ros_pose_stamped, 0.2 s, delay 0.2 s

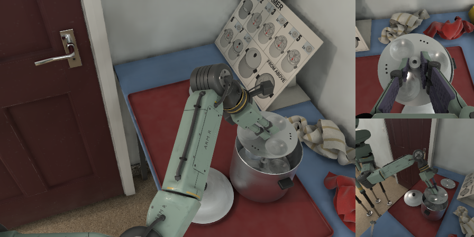R 904 -196 222, 56 -32 -77, -49 -87 0, 21. Camera 351 -474 914, 44 49 -75, 74 -67 0
pose: {position: {x: 0.9044, y: -0.1960, z: 0.2221}, orientation: {x: 0.909, y: -0.239, z: 0.329, w: 0.087}}
gripper: {position: 0.0207}

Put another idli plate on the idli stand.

pose: {position: {x: 0.9050, y: -0.2102, z: 0.2205}, orientation: {x: 0.904, y: -0.259, z: 0.327, w: 0.094}}
gripper: {position: 0.0002}
